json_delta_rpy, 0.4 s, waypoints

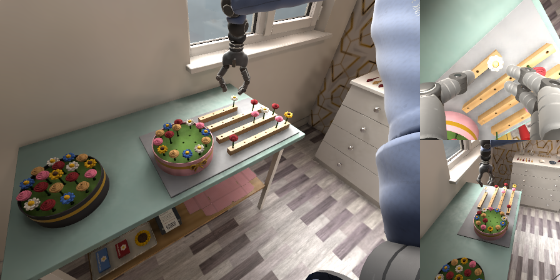R 916 -385 141, -1 0 -100, -49 -87 0, 51, tips 0 -38 177, 15 36 178, -15 36 178. Base. Camera 137 -31 595, 70 -22 -68, -30 -96 0

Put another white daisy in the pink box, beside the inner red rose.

{"arm": {"position": {"x": 5.6, "y": -7.2, "z": -19.6}, "rotation": {"roll": -0.1, "pitch": -0.4, "yaw": 3.5}, "thumb": {"thumb_x": 0.0, "thumb_y": -0.1, "thumb_z": 0.0}, "index": {"index_x": 0.0, "index_y": 0.1, "index_z": -0.1}, "middle": {"middle_x": 0.0, "middle_y": -0.4, "middle_z": -0.1}}, "base": {"forward": 0.0, "left": -0.1, "turn_left": 0.0}}
